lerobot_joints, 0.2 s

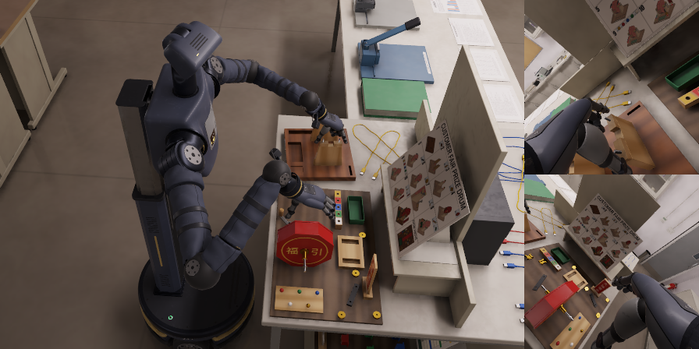R joints 46 69 -16 128 77 -93 30, 442 -301 408, 0 0 -100, 97 26 0, 96, tips 15 -12 123, 21 106 124, 4 106 125, -13 107 122, -28 104 102. L joints 36 53 -46 109 31 -72 50, 549 282 159, 0 4 -100, -100 -8 0, 71, tips 15 12 123, 15 -105 124, 6 -44 74, -10 -40 66, -22 -39 60. Torso joints 757. Base. Camera 354 -1231 1535, -4 69 -73, 100 7 2
{"right_j1.pos": 46.1, "right_j2.pos": 68.9, "right_j3.pos": -15.7, "right_j4.pos": 128.1, "right_j5.pos": 77.4, "right_j6.pos": -92.9, "right_j7.pos": 29.8, "right_grip.pos": 100, "right_thumb_x.pos": 14.9, "right_thumb_y.pos": -12.1, "right_thumb_z.pos": 123.1, "right_index_x.pos": 21.1, "right_index_y.pos": 105.7, "right_index_z.pos": 124.2, "right_middle_x.pos": 4.0, "right_middle_y.pos": 106.3, "right_middle_z.pos": 125.3, "right_ring_x.pos": -12.5, "right_ring_y.pos": 106.7, "right_ring_z.pos": 121.6, "right_little_x.pos": -28.1, "right_little_y.pos": 104.4, "right_little_z.pos": 102.2, "left_j1.pos": 35.6, "left_j2.pos": 52.5, "left_j3.pos": -46.4, "left_j4.pos": 109.1, "left_j5.pos": 31.3, "left_j6.pos": -72.3, "left_j7.pos": 49.9, "left_grip.pos": 74, "left_thumb_x.pos": 15.5, "left_thumb_y.pos": 11.9, "left_thumb_z.pos": 123.1, "left_index_x.pos": 15.5, "left_index_y.pos": -105.4, "left_index_z.pos": 123.8, "left_middle_x.pos": 6.4, "left_middle_y.pos": -43.6, "left_middle_z.pos": 74.1, "left_ring_x.pos": -10.2, "left_ring_y.pos": -40.0, "left_ring_z.pos": 65.9, "left_little_x.pos": -21.7, "left_little_y.pos": -38.8, "left_little_z.pos": 59.8, "t1.pos": 757.4, "forward.pos": 0.0, "left.pos": 0.0, "turn_left.pos": 0.0}

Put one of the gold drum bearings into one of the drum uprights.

{"right_j1.pos": 46.1, "right_j2.pos": 68.9, "right_j3.pos": -15.7, "right_j4.pos": 128.1, "right_j5.pos": 77.4, "right_j6.pos": -92.9, "right_j7.pos": 29.8, "right_grip.pos": 100, "right_thumb_x.pos": 14.9, "right_thumb_y.pos": -12.0, "right_thumb_z.pos": 123.1, "right_index_x.pos": 21.1, "right_index_y.pos": 105.6, "right_index_z.pos": 124.3, "right_middle_x.pos": 3.9, "right_middle_y.pos": 106.3, "right_middle_z.pos": 125.3, "right_ring_x.pos": -12.6, "right_ring_y.pos": 106.7, "right_ring_z.pos": 121.6, "right_little_x.pos": -28.2, "right_little_y.pos": 104.3, "right_little_z.pos": 102.2, "left_j1.pos": 37.7, "left_j2.pos": 53.1, "left_j3.pos": -45.2, "left_j4.pos": 110.9, "left_j5.pos": 33.7, "left_j6.pos": -75.4, "left_j7.pos": 49.2, "left_grip.pos": 74, "left_thumb_x.pos": 15.6, "left_thumb_y.pos": 11.9, "left_thumb_z.pos": 123.3, "left_index_x.pos": 15.5, "left_index_y.pos": -106.0, "left_index_z.pos": 123.4, "left_middle_x.pos": 6.5, "left_middle_y.pos": -43.7, "left_middle_z.pos": 73.3, "left_ring_x.pos": -10.3, "left_ring_y.pos": -40.3, "left_ring_z.pos": 65.4, "left_little_x.pos": -21.4, "left_little_y.pos": -38.7, "left_little_z.pos": 59.8, "t1.pos": 757.4, "forward.pos": 0.0, "left.pos": 0.0, "turn_left.pos": 0.0}
